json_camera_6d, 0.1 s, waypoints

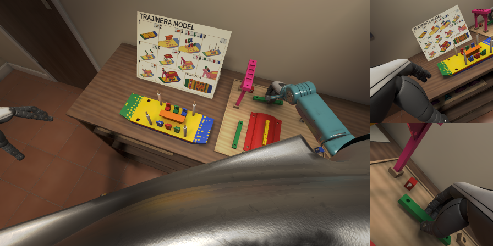R 396 -113 775, 1 42 91, 19 -89 42, 13, tips 15 33 124, 21 61 125, 4 60 126. L -415 36 451, 29 50 82, -27 86 -43, 96, tips 15 12 123, 21 -106 124, 4 -106 125. Base. Head -17 63. Camera 681, 0 -45 -89
{"right": {"position": [0.396, -0.113, 0.775], "rotation": [-0.981, -0.171, 0.088, 0.192, -0.889, 0.415], "gripper": 0.013, "thumb": [0.015, 0.033, 0.124], "index": [0.021, 0.061, 0.125], "middle": [0.004, 0.060, 0.126]}, "left": {"position": [-0.415, 0.036, 0.451], "rotation": [0.920, 0.095, -0.381, -0.269, 0.860, -0.435], "gripper": 0.096, "thumb": [0.015, 0.012, 0.123], "index": [0.021, -0.106, 0.124], "middle": [0.004, -0.106, 0.125]}, "base": [0.000, 0.000, 0.000], "head": [-0.301, 1.099]}

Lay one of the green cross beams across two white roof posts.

{"right": {"position": [0.392, -0.135, 0.730], "rotation": [-0.981, -0.171, 0.087, 0.192, -0.889, 0.416], "gripper": 0.001, "thumb": [0.017, 0.049, 0.119], "index": [0.021, 0.051, 0.122], "middle": [0.004, 0.053, 0.123]}, "left": {"position": [-0.414, 0.036, 0.451], "rotation": [0.921, 0.089, -0.380, -0.263, 0.860, -0.436], "gripper": 0.096, "thumb": [0.015, 0.012, 0.123], "index": [0.021, -0.106, 0.124], "middle": [0.004, -0.106, 0.125]}, "base": [0.000, 0.000, 0.000], "head": [-0.299, 1.096]}
